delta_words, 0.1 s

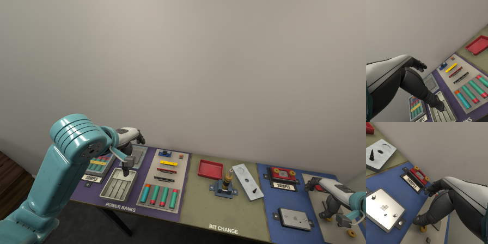R 451 557 202, 0 100 0, 11 0 99, 70, tips 15 3 124, 24 86 125, 6 91 125. L -152 409 283, 0 100 -1, -18 -1 -98, 96, tips 15 12 123, 21 -106 124, 4 -106 125. Base. Camera 1411, 0 69 73, 100 0 0

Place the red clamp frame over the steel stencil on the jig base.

R right 49 up 1 away 29 ccw 2 close 11t500506500i500495500m500494500 L right 0 B500500500
